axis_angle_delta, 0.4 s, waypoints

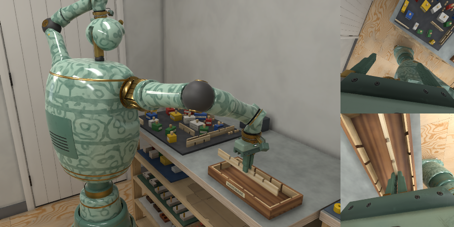R 250 -588 93, 1 4 -100, -94 33 0, 5. L 286 239 485, 10 0 -100, 1 -100 0, 110. Base. Camera -697 -1019 680, 72 61 -34, 64 -76 -1

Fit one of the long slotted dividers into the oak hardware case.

right position: 0.0 -0.1 1.8; rotation: -0.92 0.39 -0.03 2.8; gripper: 0.0
left position: 0.0 0.0 0.0
base: 0.0 0.0 0.0
